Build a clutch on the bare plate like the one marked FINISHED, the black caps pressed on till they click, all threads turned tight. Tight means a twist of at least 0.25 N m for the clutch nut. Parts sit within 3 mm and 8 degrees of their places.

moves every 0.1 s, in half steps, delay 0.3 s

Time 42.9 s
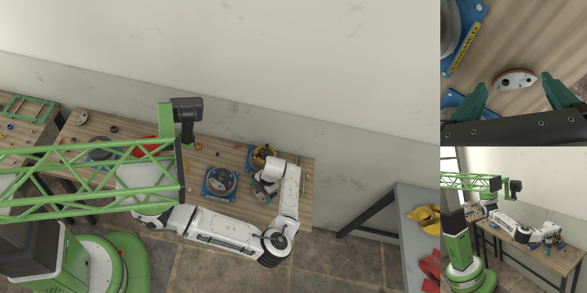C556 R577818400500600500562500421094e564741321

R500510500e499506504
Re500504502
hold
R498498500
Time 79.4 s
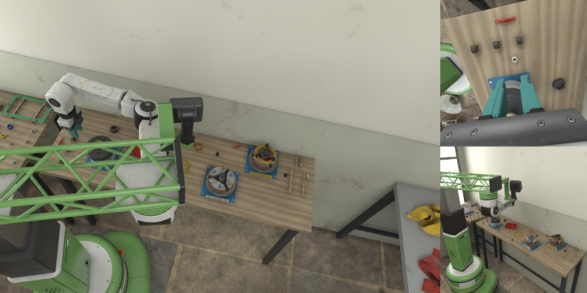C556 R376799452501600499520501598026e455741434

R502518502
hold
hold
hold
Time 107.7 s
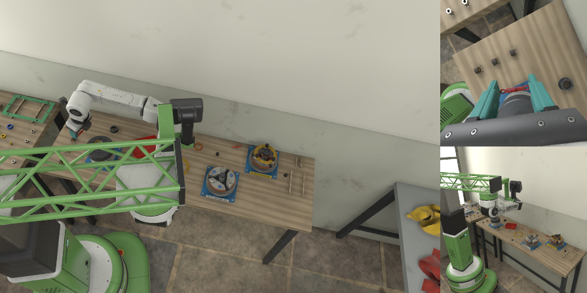C556 R387791451473595515549500587050e487742436

R624478477493526493500e595492471
R622480477493526493500e596490465
R622484479493526493500e595492459
R624488479493526493500e594498451
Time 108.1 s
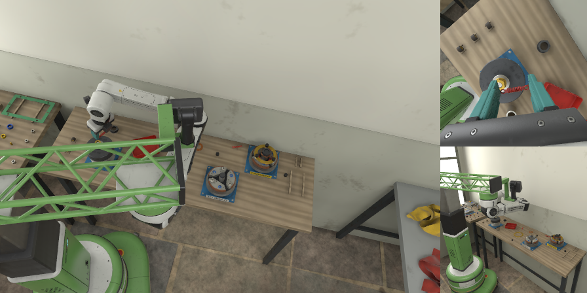C556 R412785447481597516564500577050e508740431

R624490477493526493500e595496443
R625492475493526493500e598498433
R625494475493526495500
R624496477493526495500
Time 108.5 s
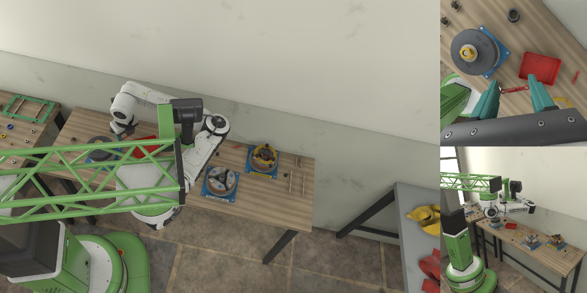C556 R441782442489598514578500562050e528739421

R624500477491526495500
R622502477491526495500
R623506475493526495500e575484397
R623508475492526497500e570472391
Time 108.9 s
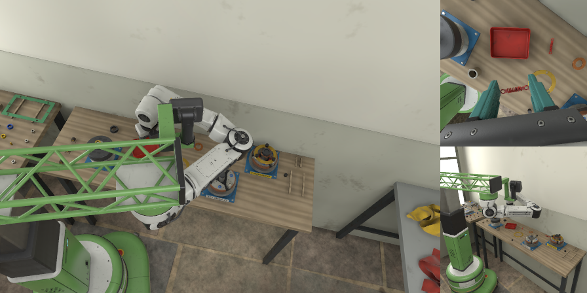C556 R464781437494599511588500548050e547738404

R622510477492524497500
R620514477492524497500
R620520477492526497500
R618526476490526497500
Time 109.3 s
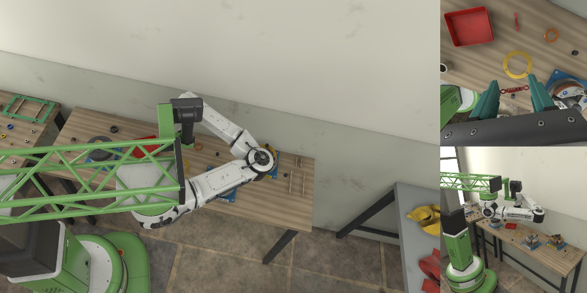C556 R489782432498600506595500531050e561735382

R616532476490524499500
R614540478492524499500
R604550478494522499500
R587562482494518497500e502532444
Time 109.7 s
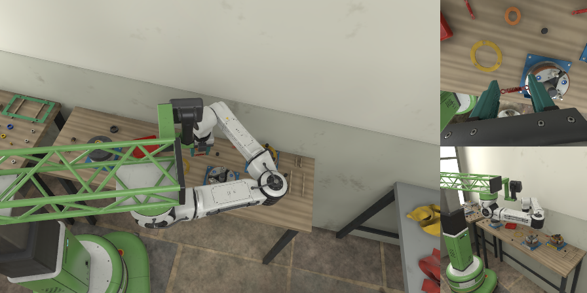C556 R514787427500600500599500514050e567736361

R564564487496514497500
R535556493
R514538498
R502518500500500500500
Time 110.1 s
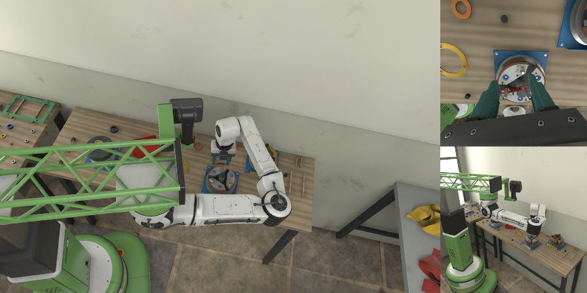C556 R535799423500600495600500499050e568742349

hold
hold
hold
hold
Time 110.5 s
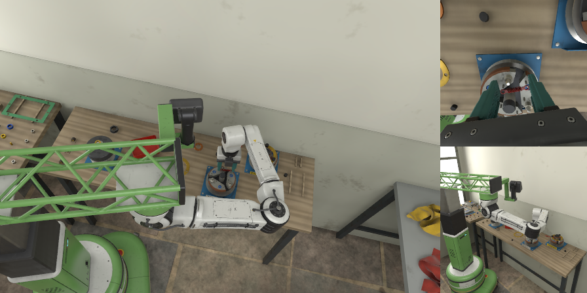C556 R538805422500600495600500497050e567744348

hold
R500496500
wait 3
R500502502500502500500
R500504502498504500500
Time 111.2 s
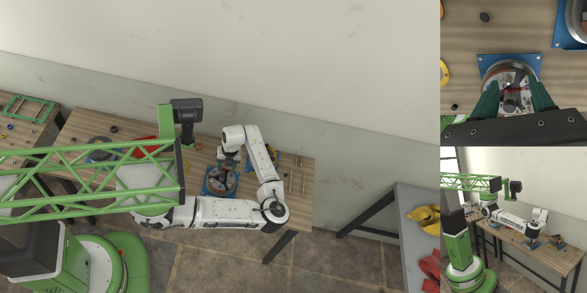C556 R538805422500600495600500497050e567744348

R500506502498504500500
R498508500
R500510500
R500510500
R500510500
